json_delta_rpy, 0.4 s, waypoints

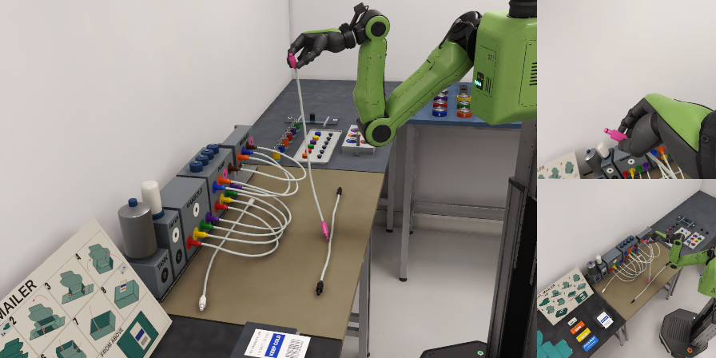R 550 -167 1355, 73 48 -49, 60 -79 13, 7, tips 14 34 125, 25 57 126, 7 56 125, -11 43 56. Base. Camera 869 1224 1720, -15 -89 -43, -98 19 -6

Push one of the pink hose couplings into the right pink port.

{"arm": {"position": {"x": -0.8, "y": 0.1, "z": 0.4}, "grip": 0.00, "thumb": {"thumb_x": 4.1, "thumb_y": 26.7, "thumb_z": -10.3}, "index": {"index_x": -3.8, "index_y": -13.8, "index_z": -5.3}, "middle": {"middle_x": -2.0, "middle_y": -11.4, "middle_z": -5.5}, "ring": {"ring_x": 0.0, "ring_y": 0.0, "ring_z": -0.1}}, "base": {"forward": 81.5, "left": -1.6, "turn_left": -2.1}}
